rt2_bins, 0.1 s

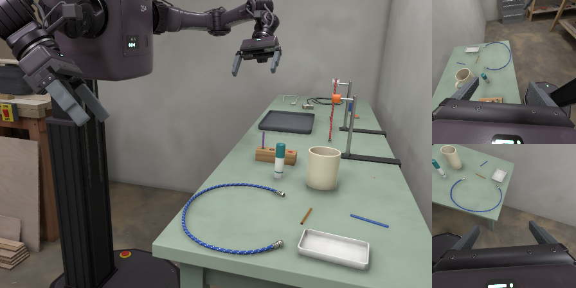R 325 -495 246, 64 7 -76, 33 -92 20, 110. L 471 85 272, 0 -79 -62, -98 12 -15, 110. Base. Camera 710 -1004 391, -29 91 -30, 95 31 2

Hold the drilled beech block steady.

0 140 124 124 115 126 122 0 132 127 124 132 137 135 0 128 128 128
